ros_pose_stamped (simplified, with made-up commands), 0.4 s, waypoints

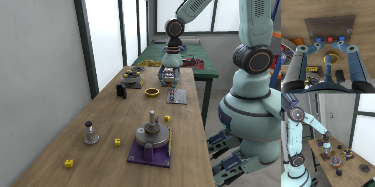R 309 -2 62, 0 0 -100, 70 71 0, 35, tips 0 -21 146, 18 10 147, -30 17 147. Base. Camera 432 759 388, 3 -90 -44, -100 -2 -3
pose: {position: {x: 0.3093, y: -0.0016, z: 0.0624}, orientation: {x: -0.381, y: -0.925, z: 0.000, w: 0.002}}
gripper: {position: 0.0346}
thumb: {thumb_x: 0.0000, thumb_y: -0.0210, thumb_z: 0.1465}
index: {index_x: 0.0181, index_y: 0.0104, index_z: 0.1469}
middle: {middle_x: -0.0296, middle_y: 0.0168, middle_z: 0.1466}
base: {forward: 0.0000, left: 0.0000, turn_left: 0.000}

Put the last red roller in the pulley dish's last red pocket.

pose: {position: {x: 0.3090, y: 0.0072, z: 0.0524}, orientation: {x: -0.352, y: -0.936, z: -0.004, w: -0.001}}
gripper: {position: 0.0348}
index: {index_x: 0.0181, index_y: 0.0105, index_z: 0.1469}
middle: {middle_x: -0.0300, middle_y: 0.0176, middle_z: 0.1467}
base: {forward: 0.0000, left: 0.0000, turn_left: 0.001}
